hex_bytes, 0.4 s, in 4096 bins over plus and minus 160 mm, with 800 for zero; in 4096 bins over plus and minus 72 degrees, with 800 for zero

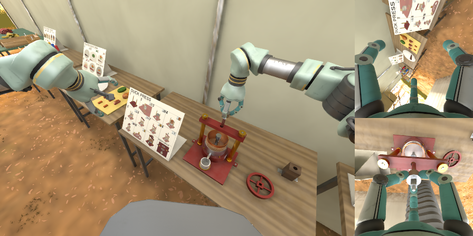R 218 413 461, 0 100 0, 46 0 -89, 26, tips 0 -21 145, 18 10 146, -18 10 146. L -293 296 431, -11 74 66, 15 67 -73, 130, tips 0 74 147, 63 -36 147, -63 -36 147. Base. Head 6 44. Camera 738, 0 70 72, 100 0 0

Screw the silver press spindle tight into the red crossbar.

80480182D800800800EBC800800800800800800800800800800800800800800800147800800800800800800800800800800800800800800
